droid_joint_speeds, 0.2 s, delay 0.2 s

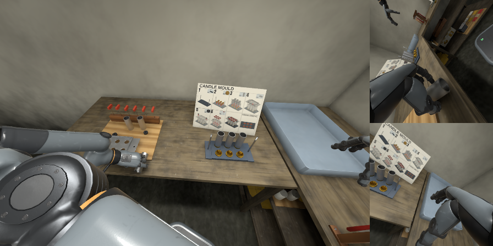R joints 2 90 6 130 74 -65 36, 515 -329 298, 0 -1 -100, 99 15 -1, 96, tips 17 -13 122, 29 106 123, 6 107 125, -18 107 121. L joints 94 128 -147 125 161 -18 -140, 295 391 33, 39 10 -92, -40 91 -7, 30, tips 17 -15 124, 26 -79 125, 6 -44 75, -13 -40 67. Torso joints 629. Base. Head 27 45. Camera 123 37 646, 63 32 -70, 46 -89 0

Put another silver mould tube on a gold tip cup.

[0.00, 0.00, -0.01, 0.00, 0.00, 0.00, 0.00, 0.00, 0.000, 0.000, 0.000, 0.000, 0.000, 0.000, 0.000, 0.000, 0.000, 0.000, 0.000, 0.000, 0.00, 0.00, 0.00, 0.00, 0.00, 0.00, 0.00, 0.77, 0.000, -0.005, 0.000, -0.001, 0.016, 0.000, 0.000, 0.000, 0.000, 0.000, 0.000, 0.000, 0.000, 0.000, 0.000, 0.00, 0.00, 0.00]
